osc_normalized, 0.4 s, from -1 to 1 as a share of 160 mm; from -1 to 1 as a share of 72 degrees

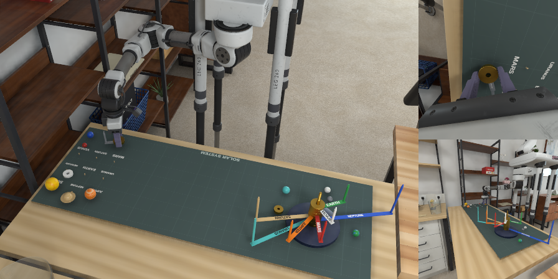R 506 -348 38, 0 0 -100, 92 40 0, 41. Base. Camera 1542 305 1086, -72 -21 -66, -29 96 0

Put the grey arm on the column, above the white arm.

[0.110, 0.489, 0.254, -0.002, 0.002, 0.090, 0.43, 0.000, 0.000, 0.000]
